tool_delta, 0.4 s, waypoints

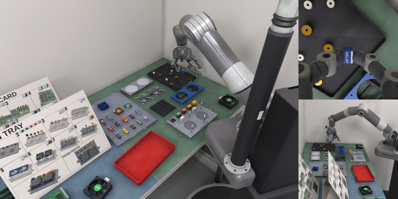R 190 808 1293, 10 98 18, 98 -7 -17, 9, tips 0 -18 175, 30 104 172, 0 14 177, -30 104 172. Base. Camera 885, -2 63 78, 100 3 0

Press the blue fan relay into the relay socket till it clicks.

R425497469509503446491t500523488i500491504m500464479r500492504 B500500500
